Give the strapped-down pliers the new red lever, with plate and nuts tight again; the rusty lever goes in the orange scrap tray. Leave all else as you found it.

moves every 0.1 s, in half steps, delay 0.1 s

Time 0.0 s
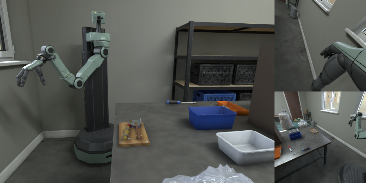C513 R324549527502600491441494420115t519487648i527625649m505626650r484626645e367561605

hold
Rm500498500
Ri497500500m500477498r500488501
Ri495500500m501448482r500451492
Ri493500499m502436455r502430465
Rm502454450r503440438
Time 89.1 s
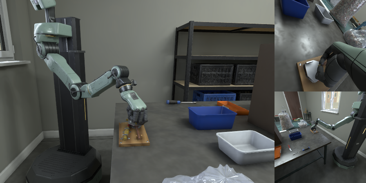C513 R496582440491599505570510429000t522544628i525568631m508553581r487549572e411555500

R502502502507422495500i501494497m500501497r500501497
R502502502507428495500t501504498
R502502502507438495500i501495497m500501498r500501498
R502502502505444495500t501504499r500502499
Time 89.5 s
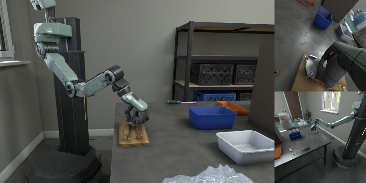C513 R496582440491599505598510481000t522544628i524568631m508554577r487550569e409549491

R502502502505444495500
R502502502506454497500t501505498i501495497
R500502502504466498500i501494497
R500502502502474498500
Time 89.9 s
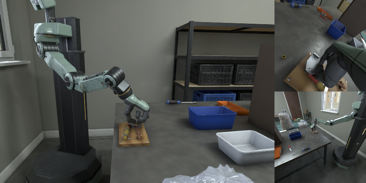C513 R497582440491599506597507521000t522543628i525567630m508554576r487552568e411537484

R502504502502476500500
R502504502502478500500
R500502502500486498500
hold
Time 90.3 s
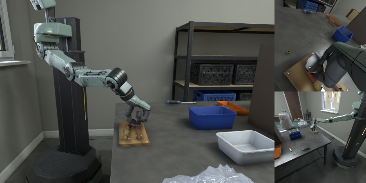C513 R497582440492599506591505541000t522543628i525567630m508554576r487552568e414524480

R500504500500500500500
hold
hold
R500500500500500500500
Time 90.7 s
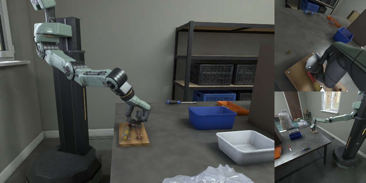C513 R497582440492600506591504542000t522543628i525567630m508554576r487552568e414522479

hold
hold
hold
R500500500500500500500
hold
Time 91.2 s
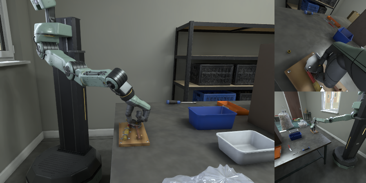C513 R497582440492600506590504542000t522543628i525567630m508554576r487552568e414522479

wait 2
Ri501496497
R500502500500502500500t501503499i500498499
R500504500498506502500t500499500i499500500
R500504500498516502500i500501500
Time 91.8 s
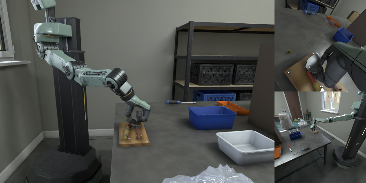C513 R497582440492599506591504542000t522543628i525567630m508554576r487552568e414522479

R500504500498526502500
R498504500498528502500t500499500i500502500
R498502500496532502500t500498500i500502500
R498500500496542502500t500496500i499504500
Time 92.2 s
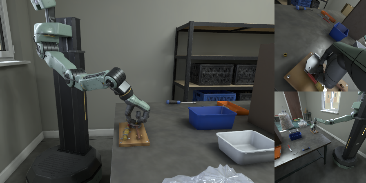C513 R497582440492599506595506529000t522542628i525568630m508554576r487552568e412534482

R498500500496550502500t500496500i500503500
R498500500494552503500t500498500i499503500m500499504r500498503
R498500500495554505500t500501500m500499507r500499506
R498500500495562505500i499502500m500500507r500499506
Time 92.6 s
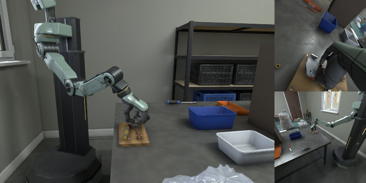C513 R496582440492599506599509491006t522538628i524572630m508554577r487551568e409548489

R498500500495572505500t501501501m500500507r500499507
R496500500493576505500m500500506r500498505
R498500502493578507500m500500503r500498505
R498500502493578507500m500500502
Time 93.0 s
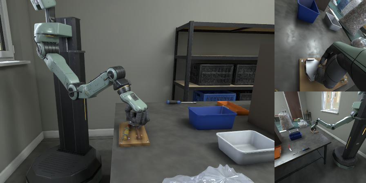C513 R496582440492599507581510442005t522539629i524574630m508553586r487549577e410555498

R498500502491578507500m500500502
R498500502493578507500
R498500504493576507500
R500500502493572507500
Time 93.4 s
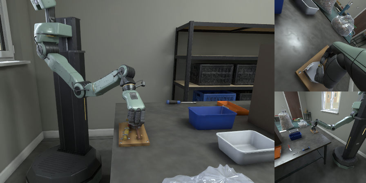C513 R495582440493600507533509406005t523539629i524574630m508553589r487548580e416553505

R500500502495564507500
R498498502497540504500
hold
hold
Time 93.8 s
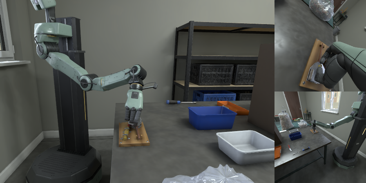C513 R495582441492599506488505401005t523539629i524574630m508553589r487548580e424542506

hold
Rt500501500
R502500500500498500500t500504500i501496501
R500500500500496500500t500505500
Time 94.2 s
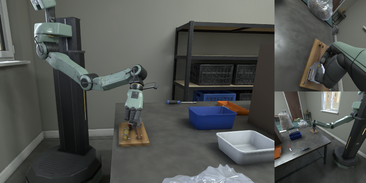C513 R495582441492599506487505401005t523539629i524574630m508553589r487548580e425542506

R500500500500492500500i501495500
R500500500502474498500t500499499i500499499
R500500498504454498500t500503497i500496497m500500499r500500499
R500502498506438497500t501508495i501491495m500500496r500500497
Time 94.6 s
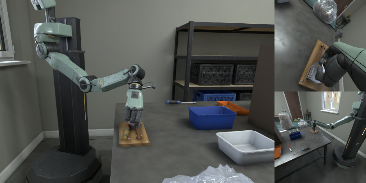C513 R495582441492599506502506400000t523543628i525570631m508553589r487548580e423545507

R500500498507428495500t502514493i503487493r500500496
R500500498507424493500m500500496
R502500498507422493500t502513494i502487494m500500496r500500497
R502502500507420495500i500488494m500500496r500500497
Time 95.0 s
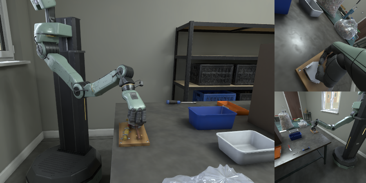C513 R495582440491599506554509417000t522544627i527568630m508553584r487548576e414554504

R502502500507420495500t502511495i500489494m500500496r500500497
R502502500507422495500t502510495i501490494m500500496r500501497
R502502500507424495500t502508497i502492496r500501497
R502502500507430495500t502507497i501493496m500500497r500501497
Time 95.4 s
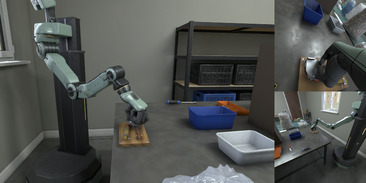C513 R496582440491599505589510456000t522544628i524568630m508553580r487548572e409554496

R502502500507438495500t502506497m500501497r500501497
R502504502506444497500i501494497
R502502502506446497500r500501498
R502502502506456497500r500502499
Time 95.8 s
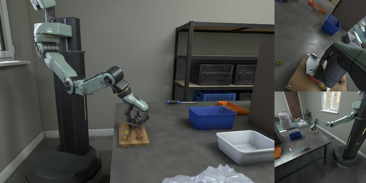C513 R496582440492599505600508505000t522544628i525568630m508554576r487550569e410543487

R502502502504468498500
R500502502502474498500
R502502502502476498500
R502502502502480500500
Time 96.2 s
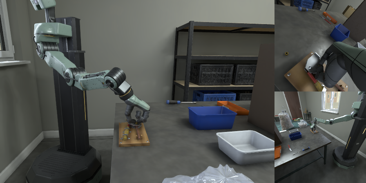C513 R497582440492599506594505535000t522544628i525568630m508554576r487552568e413531481

R500502502500488500500
hold
hold
R500500500500500500500
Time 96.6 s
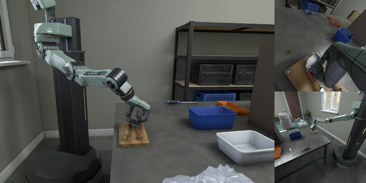C513 R497582440492600506590505542000t522543628i525568630m508554576r487552568e414523479

hold
hold
hold
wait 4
R500502500500502500500t501506498i501495497
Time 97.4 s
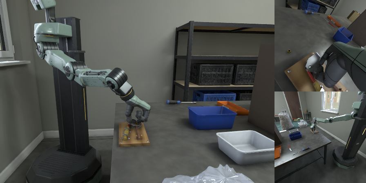C513 R497582440492600506590505542000t522543628i525568630m508554576r487552568e414522479

R500504502500506502500t500502499i500498499
R500504500498516502500t500499500i500501500
R500504500498526502500
R500504500498530502500t500499500
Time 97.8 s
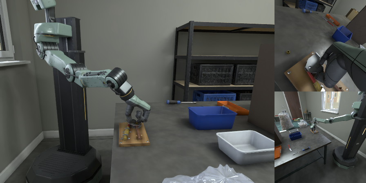C513 R497582440491599506592506539000t522543628i525567630m508554576r487552568e414527480

R498502500498532502500t500499500i500502500
R498500500496542502500t500497500i499503500
R498502500494550503500t500496500i499503500
R498500500494550503500
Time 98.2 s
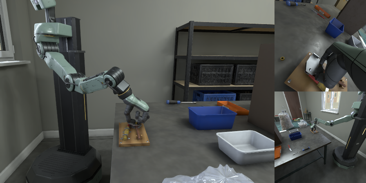C513 R496582440491599506599508511002t522541628i524570630m508554576r487552568e410541485

R498500500494552503500t501499501i500502500m500499506r500498505
R498500500495564505500i500502500m500498508r500497507
R498500500495572505500t500501501m500498509r500497508
R498500500493576505500m500500506r500499506
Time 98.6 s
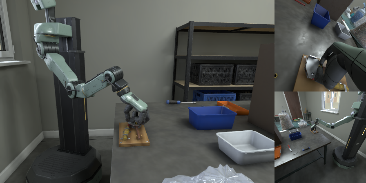C513 R496583440492599506594510468005t523538628i524573630m508553581r487550572e409552493

R498500502493578507500m500500505r500500504
R498500502493580507500
R498500502493578507500
R498500502493576507500r500500501
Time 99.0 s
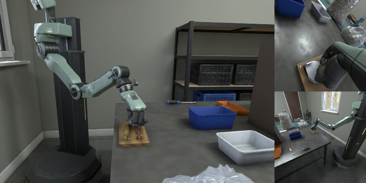C513 R496582440492599507565510425005t522539629i524573630m508552587r487549578e412555502

R498500502493576507500
R498500502493572507500m499501501
R498498504493564507500
R500498502495540505500
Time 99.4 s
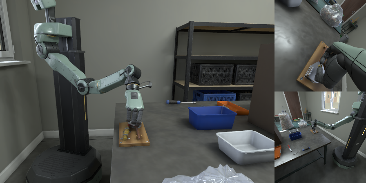C513 R495583440493600506505507400005t522539629i524573630m508552588r487549579e421547506

R500498500498514502500
Rr500500501
hold
Rt500501500
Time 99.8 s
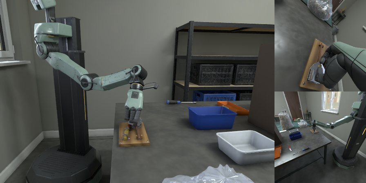C513 R495582441492600506487505401005t522539629i524574630m508553589r487549579e425542506

Rt500504500i500496501
R500500500500498500500t500505500
R500500500500496500500i500495500
R500500500500494500500t500500499i500499499
R500500500502480498500t501504497i501495497m500500498r500500498
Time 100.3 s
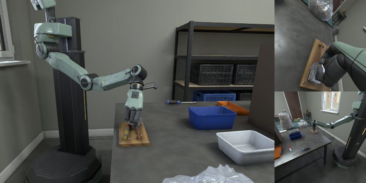C513 R495582441492599506489505401000t522543629i524570631m508553589r487549580e425542507

R500500498504458498500t501509495i502491495m500500496r500500496
R500500498506440497500t502511494i503488493
R500500498507430495500i502490494m500500496r500500496
R502500498507424495500t501511495i501489494m501500496r500500497
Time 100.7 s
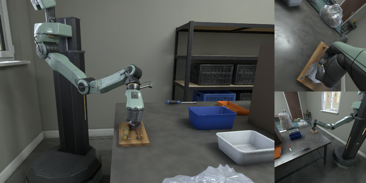C513 R495582440491599506518507402000t522544627i525568630m508553586r487549576e419550506

R502502498507422495500i501489495r500500497
R502502498507420493500t501510496i502490495m500500496r500501497
R502502498507420493500t502509496m500500496r500501497
R502502500507422495500t501508496i501492495r500501497
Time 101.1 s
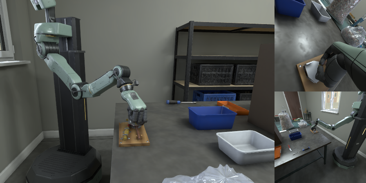C513 R496582440491599506564510424000t522544628i525568630m508553582r487549573e411555500

R502502500507424495500t501507497i501493496m500500497r500501497
R502502500507428495500m500501497r500501497
R502502502508436497500t501506497i501494497
R502502502506444497500r500501499
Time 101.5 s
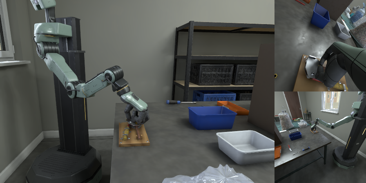C513 R496582440492600505598509480000t522544628i524568630m508553577r487551569e409550491

R502502502505446495500
R502502502506454497500
R502502502504466498500t501507497
R502502502502474498500
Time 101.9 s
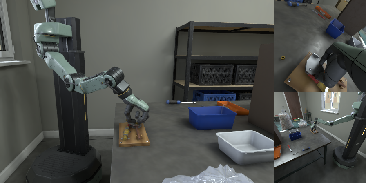C513 R496582440491599506597507521000t522544628i525568630m508554576r487552568e411537484

R502502500502476500500
R502502500502476500500
hold
R500502502500496500500
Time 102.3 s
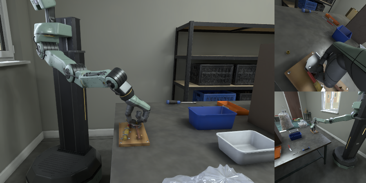C513 R497582440491599506591506540000t522544628i525568630m508554576r487552568e414524479

hold
hold
R500500500500500500500
hold
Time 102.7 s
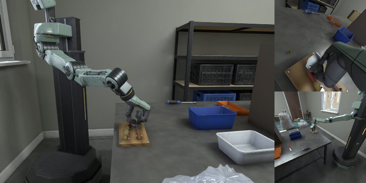C513 R497582440492599506591505542000t522544628i525568630m508554576r487552568e414522479

hold
hold
R500500500500500500500
hold
hold
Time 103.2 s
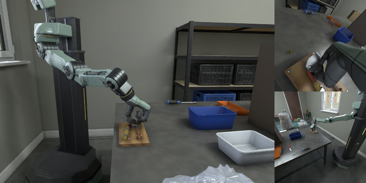C513 R497582440492599506590505542000t522544628i525568630m508554576r487552568e414522479

hold
R500502502500502500500t501505498i501496498
R502502502500506500500t500501499i500499499
R502502500498516502500t500499500i500501500
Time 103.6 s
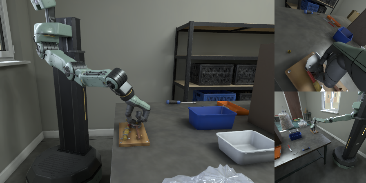C513 R497582440492599506591505541000t522544628i525568630m508554576r487552568e414523479

R500504500496526502500
R500504500498528502500t500499500i500502500
R498502500498532502500t500499500
R498500500496542502500t500497500i499503500
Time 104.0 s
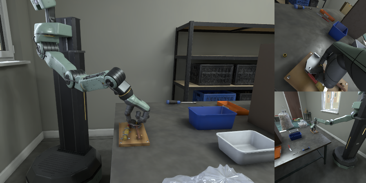C513 R497582440491599506597507524001t522542628i525569630m508554576r487552568e412534482

R498502502496550502500t500497500
R498500500494552503500t500497500
R498500500495552505500t500499500i500502500m500499506r500498505
R498500500495562505500t500500501m500498509r500499506
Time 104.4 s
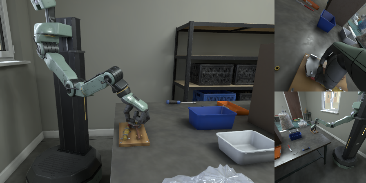C513 R496582440492599506599509486005t522539628i524572630m508554576r487551568e409548489

R498500500493572505500m500498509r500499506
R496500500493576505500m500500507r500499506
R498500502493578505500r500498505
R498500502493580507500m500501503r500499504
